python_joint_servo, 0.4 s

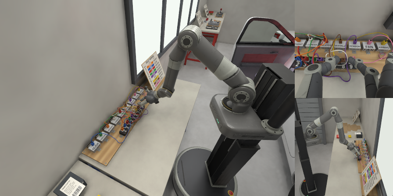R joints 23 48 -4 124 6 -49 110, 625 -262 139, 71 -28 -64, -39 -92 -3, 24, tips 0 -25 176, 30 125 157, 0 22 178, -30 125 157. Torso joints 906. Base. Camera 528 639 951, 4 -76 -65, -100 -4 -1
arm.servo_j([0.397, 0.841, -0.071, 2.157, 0.096, -0.855, 1.924])
arm.gripper.move(0.024)
arm.move_thumb(0.000, -0.025, 0.176)
arm.move_index(0.030, 0.125, 0.157)
arm.move_middle(0.000, 0.022, 0.178)
arm.move_ring(-0.030, 0.125, 0.157)
torso.move(0.906)
base.move(0.000, 0.000, 0.000)

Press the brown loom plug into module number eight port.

arm.servo_j([0.397, 0.863, -0.070, 2.139, 0.102, -0.859, 1.921])
arm.move_index(0.030, 0.125, 0.156)
arm.move_middle(0.000, 0.023, 0.179)
arm.move_ring(-0.030, 0.124, 0.157)
